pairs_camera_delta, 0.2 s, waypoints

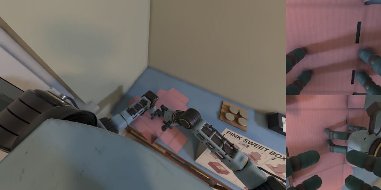R 116 132 652, -36 15 92, -61 -78 -11, 29, tips 19 -23 109, 19 22 109, -19 22 109, -19 -23 109. L 48 133 814, 0 53 85, -70 -61 38, 72, tips 19 43 129, 19 -46 129, -19 -40 129, -19 43 129. Base. Head 30 58. Camera 776, 0 -53 -85

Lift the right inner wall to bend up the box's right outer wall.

R: position x=+7 y=-2 z=-12 rotation rx=-0.2 ry=-0.1 rz=-0.1 grip=+1 thumb thumb_x=+0 thumb_y=+1 thumb_z=+0 index index_x=+0 index_y=+0 index_z=+0 middle middle_x=+0 middle_y=+0 middle_z=+0 ring ring_x=+0 ring_y=+0 ring_z=+0 | L: position x=+0 y=+6 z=+7 rotation rx=+0.0 ry=-0.3 rz=-0.2 grip=+5 thumb thumb_x=-1 thumb_y=-1 thumb_z=+0 index index_x=+0 index_y=-6 index_z=+0 middle middle_x=+0 middle_y=-1 middle_z=+0 ring ring_x=+0 ring_y=+1 ring_z=+0 | base forward=+0 left=+0 turn_left=+0.0
